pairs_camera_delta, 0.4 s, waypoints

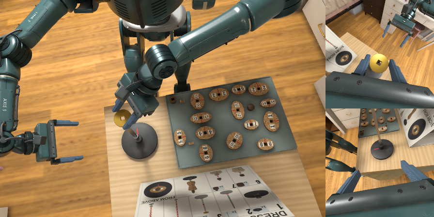R -292 108 750, 74 4 67, 25 91 -34, 110. L -114 23 618, -53 61 59, -54 -78 32, 51. Base. Camera 900, -9 -33 -94

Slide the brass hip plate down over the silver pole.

R: position x=+0 y=+0 z=+0 | L: position x=+6 y=+56 z=+144 rotation rx=-0.2 ry=-0.2 rz=+0.0 grip=-6
